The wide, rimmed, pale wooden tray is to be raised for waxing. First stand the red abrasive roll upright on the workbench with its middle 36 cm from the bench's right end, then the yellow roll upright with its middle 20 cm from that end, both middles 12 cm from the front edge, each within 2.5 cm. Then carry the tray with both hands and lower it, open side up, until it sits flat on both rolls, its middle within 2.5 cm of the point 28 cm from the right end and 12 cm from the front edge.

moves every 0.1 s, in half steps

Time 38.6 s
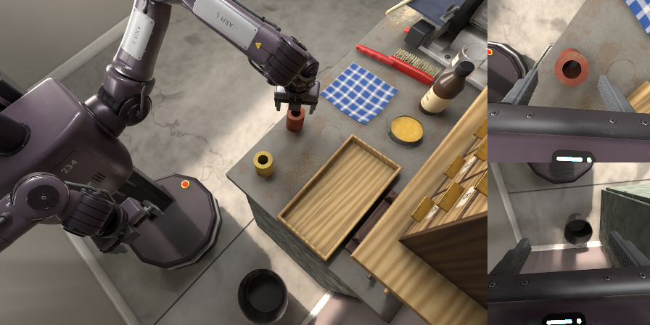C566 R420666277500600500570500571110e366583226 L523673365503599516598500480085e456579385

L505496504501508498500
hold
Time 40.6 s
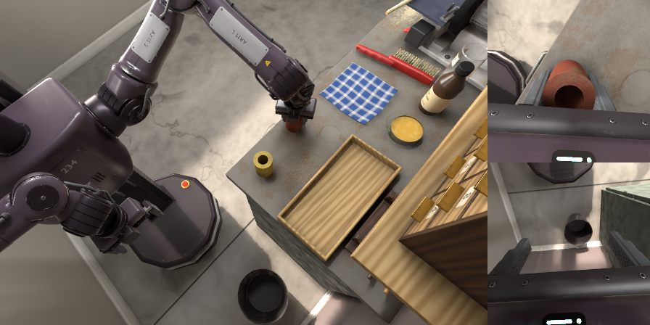C566 R420666277500600500570500571110e366583226 L524692368504598517597500475051e462588388

hold
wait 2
L497498500498500499490
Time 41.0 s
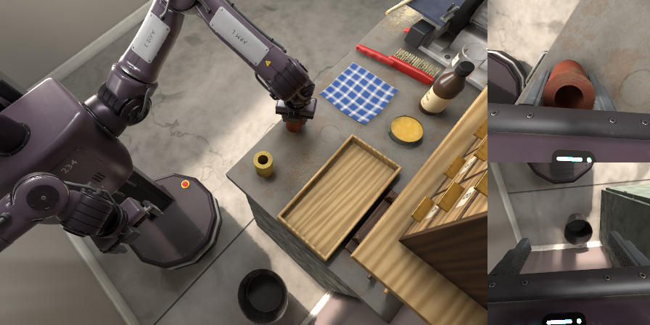C566 R420666277500600500570500571110e366583226 L524692368504598517597500475051e462588388

hold
hold
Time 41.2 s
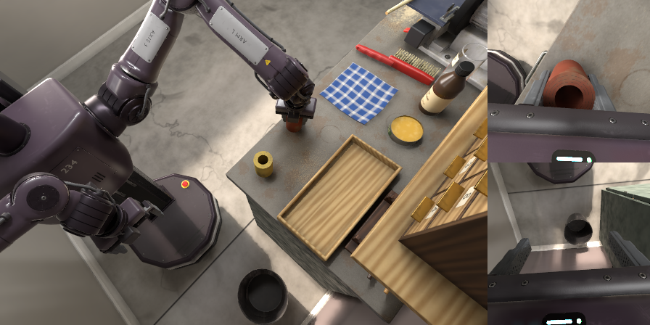C566 R420666277500600500570500571110e366583226 L524692368504599516597500475051e462588389

L500488500
L504476501
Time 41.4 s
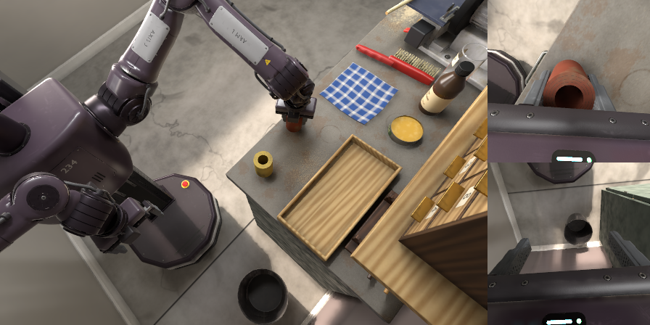C566 R420666277500600500570500571110e366583226 L524692368504599516597500475050e462588389

L519468501
L538468502
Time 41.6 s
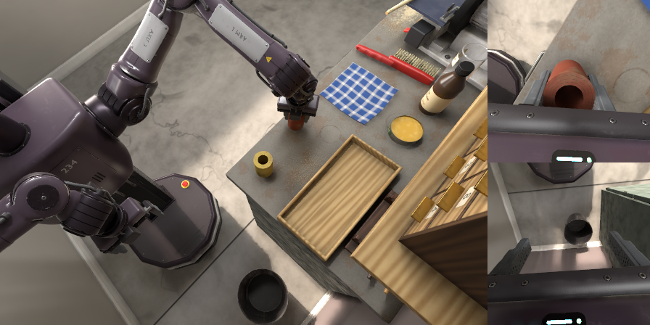C566 R420666277500600500570500571110e366583226 L527688368504599516597500475050e462587387

L558478505
L570492506
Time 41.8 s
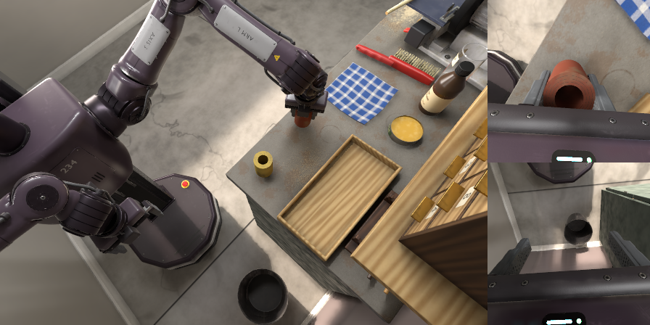C566 R420666277500600500570500571110e366583226 L533685368504599516597500475050e465587383

L573508505
L570516506501500498500
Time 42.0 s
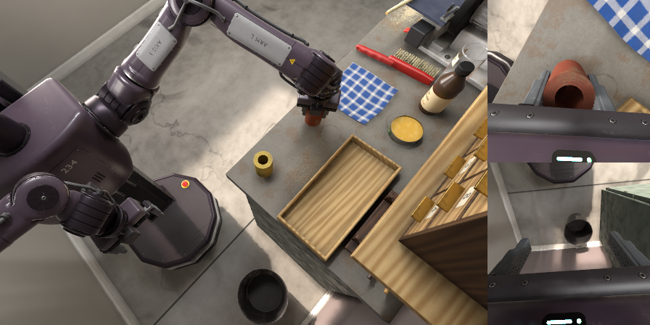C566 R420666277500600500570500571110e366583226 L539686369504599516597500475050e470590378

L555516505
L538512502
